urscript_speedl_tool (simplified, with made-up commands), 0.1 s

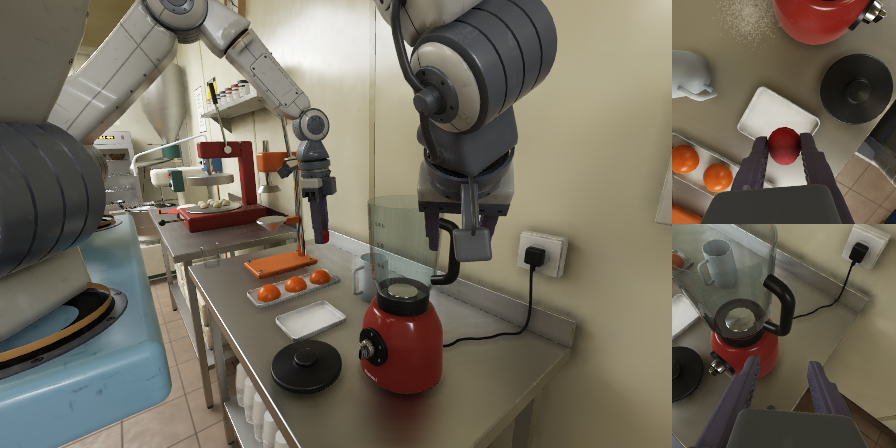R 153 126 371, 26 71 66, 93 0 -36, 44. L -38 201 674, 6 100 3, -32 5 -95, 29. Camera 1357, -1 25 97, 100 2 0

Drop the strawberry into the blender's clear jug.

right: speedl(in_tool([0.000, 0.000, 0.000, 0.00, 0.00, 0.00]), a=5)
right: rq_move(116)
left: speedl(in_tool([0.109, 0.028, -0.213, 0.04, 0.07, -0.37]), a=5)
left: rq_move(168)
